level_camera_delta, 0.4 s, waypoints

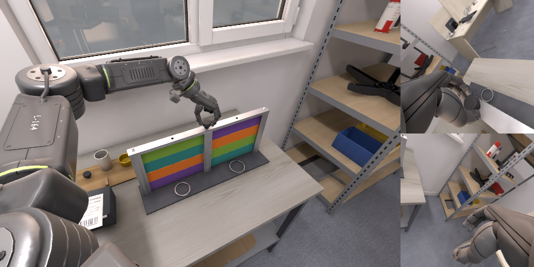R 529 276 99, 0 100 -1, 48 1 88, 40, tips 13 12 105, 20 66 105, 5 65 105, -8 34 55, -18 33 50. L 21 407 518, -1 100 1, -100 -1 4, 25, tips 15 -20 105, 20 -59 105, 5 -58 105, -9 -35 48, -18 -35 43. Base. Head 34 41. Camera 668, 0 66 75, 100 0 0

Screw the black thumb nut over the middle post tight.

R499500500500500500501t500500500i500500500m500500500r500500500l500500499 L501500499499399499504t500502500i500498500m500498500r500500501l500501501 B500500500 E500500
